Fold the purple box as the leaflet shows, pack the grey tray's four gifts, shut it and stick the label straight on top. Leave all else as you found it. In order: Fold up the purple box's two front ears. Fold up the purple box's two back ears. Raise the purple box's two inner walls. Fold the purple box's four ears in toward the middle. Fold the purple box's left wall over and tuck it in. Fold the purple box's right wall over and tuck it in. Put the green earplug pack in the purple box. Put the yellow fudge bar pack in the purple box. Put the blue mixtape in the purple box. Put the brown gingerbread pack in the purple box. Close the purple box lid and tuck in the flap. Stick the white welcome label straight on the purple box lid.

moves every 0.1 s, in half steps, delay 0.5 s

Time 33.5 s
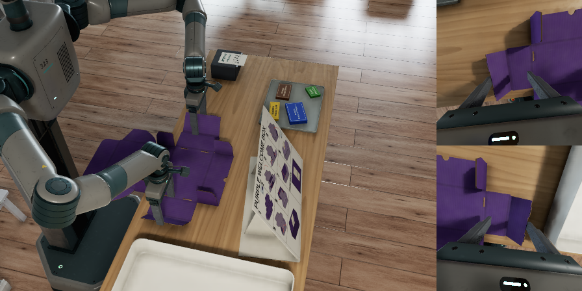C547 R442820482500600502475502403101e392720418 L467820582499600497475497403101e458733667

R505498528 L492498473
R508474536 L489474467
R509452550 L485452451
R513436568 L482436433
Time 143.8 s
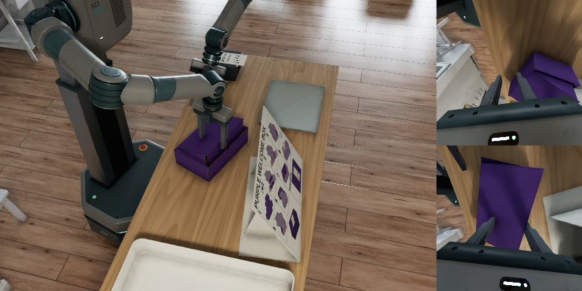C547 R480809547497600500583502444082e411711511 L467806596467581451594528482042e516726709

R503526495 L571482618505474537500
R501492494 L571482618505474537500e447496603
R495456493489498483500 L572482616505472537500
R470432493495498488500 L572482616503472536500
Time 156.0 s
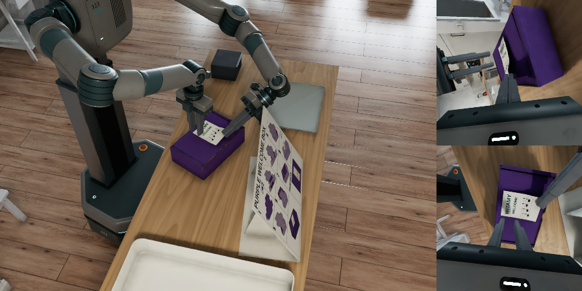C547 R466805557497600502578503437027e406705508 L491811557423545454539589523000e502756660

R499498502 L498498504
R501498503
hold
hold
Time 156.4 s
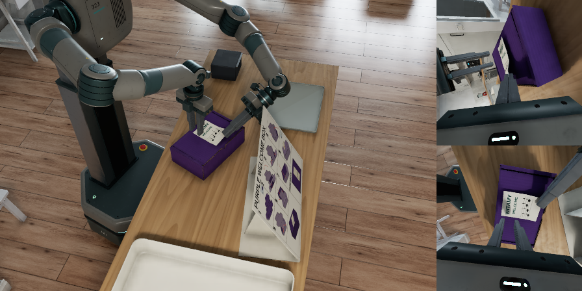C547 R466805558497600502578503437027e406705508 L491811557424546454539589523000e502756660

hold
R512522520
R527544535
R527560535
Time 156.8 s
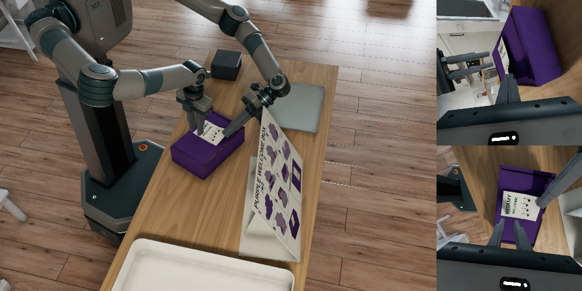C547 R466805558497600502578503437027e406705508 L491811557424546454539589523000e502756660

R519558524
R505540512
hold
hold
hold
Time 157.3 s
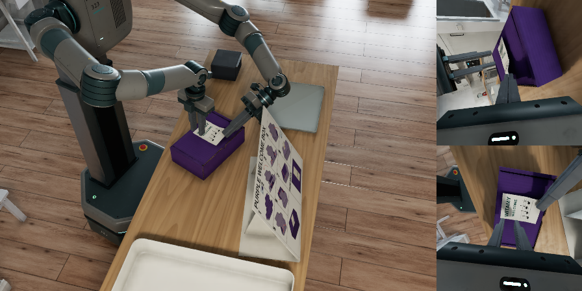C547 R468810561497600502578504437027e411709511 L491811557424546454539589523000e502756660

hold
L497490501499500502530
L496484500
R496516503 L502488501
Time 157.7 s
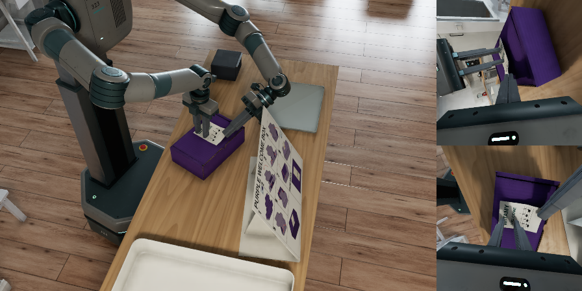C547 R470814562498600502578503437027e412712512 L491811557424546455540589523000e502755659

L504494505
hold
L504496505
L506494506
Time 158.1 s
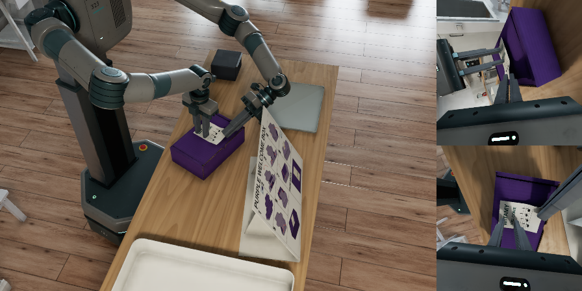C547 R470814562498600502578503437027e412712512 L490809557423545455539589522029e502755659

L513488509
L530478521
R496514503 L548468533e512474504
R496500503 L565454551e518466517
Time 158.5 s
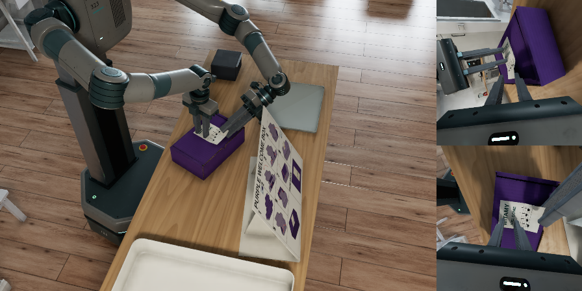C547 R470814562498600502578503437027e412712512 L491809557423545454539589523030e503755660

R500486500 L575444568e523460528
R518478487 L578438583e526462541
R539476469 L578438595e524462547
R553486456 L576440600
